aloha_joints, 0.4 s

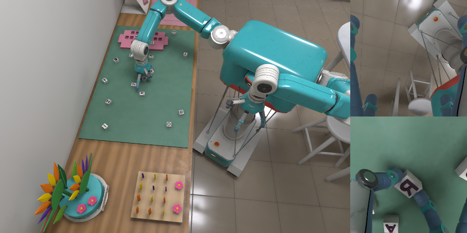R joints 72 110 -85 108 -76 69 -94, 350 -552 26, 1 1 -100, 27 -96 0, 22, tips 0 -18 123, 91 0 112, 0 18 123, -91 0 112. L joints 124 37 -78 83 -58 97 -16, 417 34 271, 0 0 -100, 0 -100 0, 126, tips 0 73 123, 73 0 123, 0 -73 123, -73 0 123. Torso joints 337. Base. Camera 929 49 983, -42 -28 -86, -58 82 2
[2.160, 0.654, -1.363, 1.450, -1.006, 1.697, -0.276, 1.00, 0.000, 0.073, 0.123, 0.073, 0.000, 0.123, 0.000, -0.073, 0.123, -0.073, 0.000, 0.123, 1.257, 1.921, -1.483, 1.881, -1.334, 1.200, -1.649, 0.18, 0.000, -0.018, 0.123, 0.091, 0.000, 0.112, 0.000, 0.018, 0.123, -0.091, 0.000, 0.112, 0.337, 0.000, 0.000, 0.000]

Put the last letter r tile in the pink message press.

[2.160, 0.654, -1.363, 1.450, -1.006, 1.696, -0.275, 1.00, 0.000, 0.073, 0.123, 0.073, 0.000, 0.123, 0.000, -0.073, 0.123, -0.073, 0.000, 0.123, 1.278, 2.007, -1.444, 1.888, -1.288, 1.274, -1.639, 0.06, 0.000, -0.015, 0.122, 0.089, 0.000, 0.114, 0.000, 0.015, 0.122, -0.089, 0.000, 0.114, 0.337, 0.000, 0.000, 0.000]
